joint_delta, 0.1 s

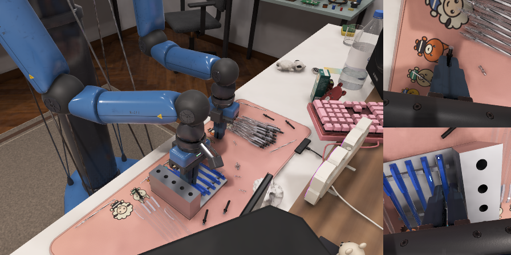R joints -25 13 88 -5 -102 -155, 484 -49 800, 2 -8 -100, -2 -100 8, 9. L joints -6 -3 103 0 -100 -73, 413 183 771, 0 0 -100, 98 19 0, 4. Torso joints 673. Base. Camera 792 -404 1375, -50 58 -64, 76 65 1

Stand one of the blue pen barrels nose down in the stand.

R462482587417481556491 L500523494500483407496 B500500500
